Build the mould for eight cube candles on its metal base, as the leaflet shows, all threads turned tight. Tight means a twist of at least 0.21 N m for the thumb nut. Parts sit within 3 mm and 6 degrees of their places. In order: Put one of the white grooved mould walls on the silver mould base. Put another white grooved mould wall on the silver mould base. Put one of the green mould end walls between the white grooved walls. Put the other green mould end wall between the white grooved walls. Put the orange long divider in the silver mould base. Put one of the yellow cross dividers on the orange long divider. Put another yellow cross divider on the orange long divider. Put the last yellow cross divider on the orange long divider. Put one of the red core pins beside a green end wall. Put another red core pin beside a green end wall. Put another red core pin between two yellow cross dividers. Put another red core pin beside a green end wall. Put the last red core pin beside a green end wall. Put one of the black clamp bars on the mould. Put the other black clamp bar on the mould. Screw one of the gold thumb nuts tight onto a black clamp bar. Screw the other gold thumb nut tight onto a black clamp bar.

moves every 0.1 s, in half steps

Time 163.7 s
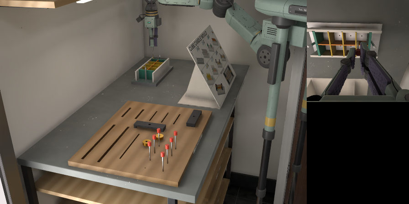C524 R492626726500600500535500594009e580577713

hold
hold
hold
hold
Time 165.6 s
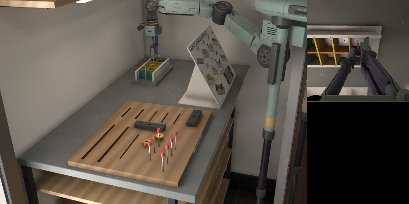C524 R492638729500600500536499593009e581588720

R498500499500502500500
hold
hold
R500502500
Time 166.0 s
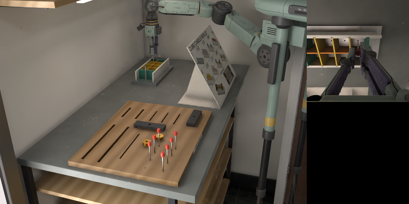C524 R491638729500600500536499593009e580588720

R503504500500500503500
R503506500
R502508501
R500510500
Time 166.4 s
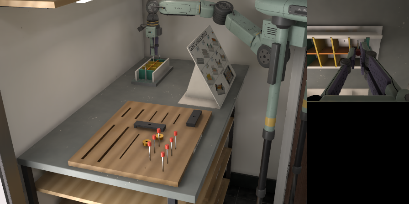C524 R492640729499600501536500593009e582588721

R500512500
R500510500
R500510500
R500510500
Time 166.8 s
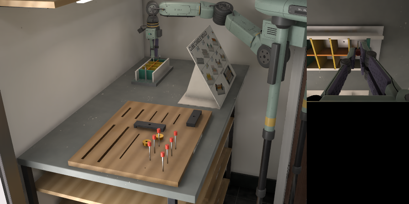C524 R492642729499600501536500593009e582589722

R500512500
R500512500
R500510500
R500506500
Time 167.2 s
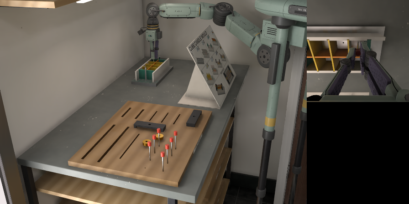C524 R492644729499600500536500593009e582590723

hold
R500502500
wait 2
R500502500500500500511
hold
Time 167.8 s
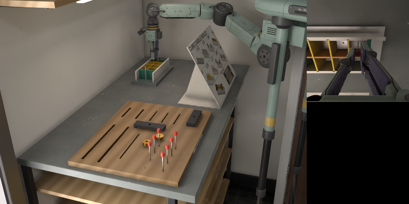C524 R492645729499600501536500593013e582590723

hold
hold
hold
hold
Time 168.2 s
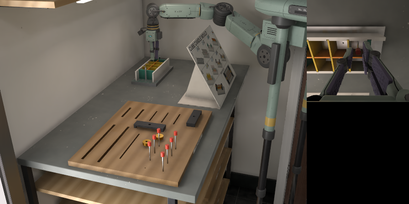C524 R492645729499600501536500593020e582590723

R500482500
R500466500
R500462500
R500472500
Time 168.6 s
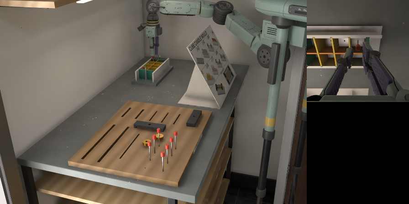C524 R492638729499600501536500593020e582588721

R500484500
hold
hold
hold
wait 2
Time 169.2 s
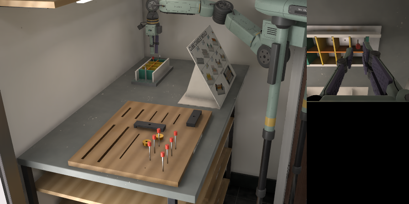C524 R492637729499600501536500593020e582587721

Re501484493
Re502468483
Re500464479
Re499466477
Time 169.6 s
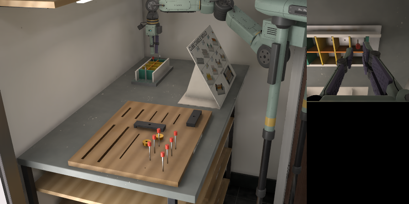C524 R492637729499600501536500593020e582582718

Re497468476
hold
hold
hold
B499501501
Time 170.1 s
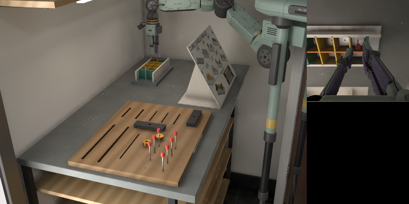C524 R492637729499600501536500593020e582578715

B497503506
B494506515
B491509525
B487513534
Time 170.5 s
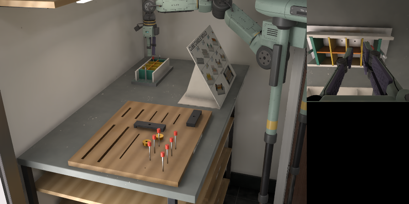C524 R488637722499600500534500594020e577578708

B483516542
B479519549
B476522557
B474524564
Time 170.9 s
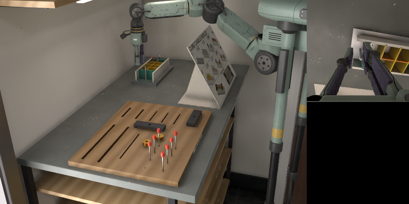C524 R473637687499600500521500598020e562578683

B472525569
B470526571
B468528576
B468529577
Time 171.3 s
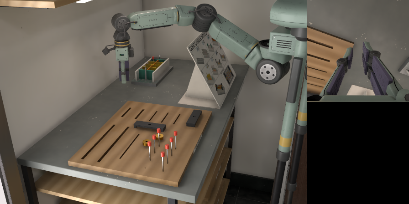C524 R458637620499600500496500600020e546578642

B468529577
B468528576
B469527575
B469527574
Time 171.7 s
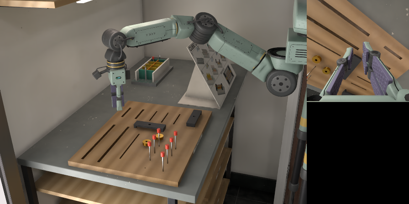C524 R459637553499600500473500596020e540578595

B471526570
B473525566
B475522560
B478520553
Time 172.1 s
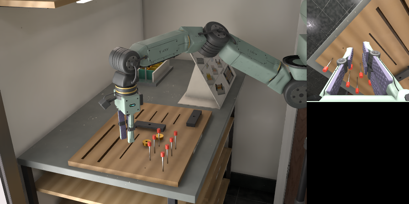C524 R473637497499600500454500589020e543578555

B482517545
B486514536
B489511528
B493507518
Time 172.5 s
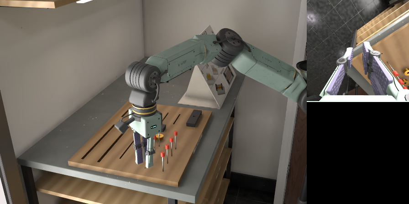C524 R486637467499600500444499583020e549578532

B496503509
hold
hold
hold
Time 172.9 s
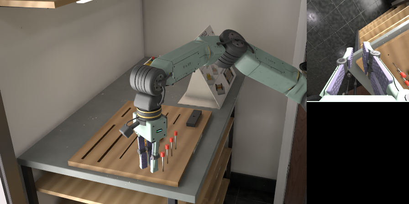C524 R488637463499600500443500582020e550578530

hold
R502500502500498500504
R508500519500488500500e499500526
R515500540500474500500e497504554
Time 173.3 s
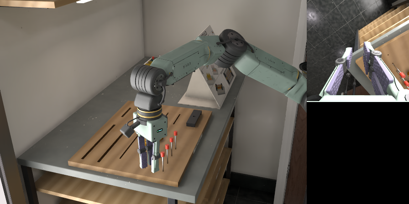C524 R488637464499600500442500581024e550578532

R524502568500458498500e497514586
R531502585500448498500e496528606
R531500589500446498500e498544609
R528500578500448498500e498552593
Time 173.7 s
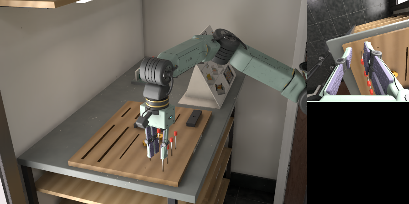C524 R494637479499600500419500558024e549583553

R519506555502460498500e500540561
R512512530502474498500
R505510511500488498500
hold
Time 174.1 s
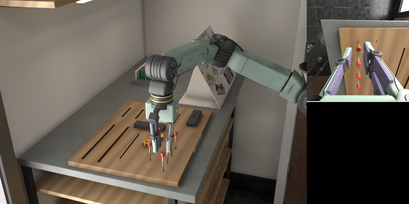C524 R497639489500600500406500535024e550589562

hold
hold
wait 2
R500500502
hold
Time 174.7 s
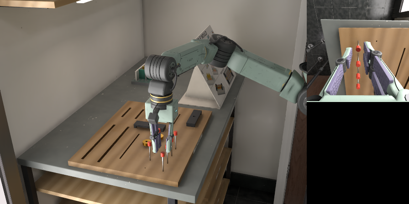C524 R497639489500600500406500535024e550589562

hold
hold
R500512500502498500495
R500524498
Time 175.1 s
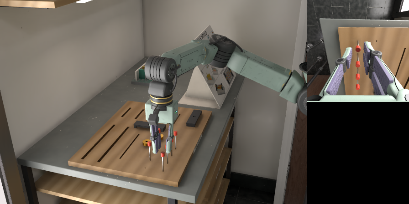C524 R497641489500600501406500534023e549589562

R500526498
R500518498
R500510500
hold
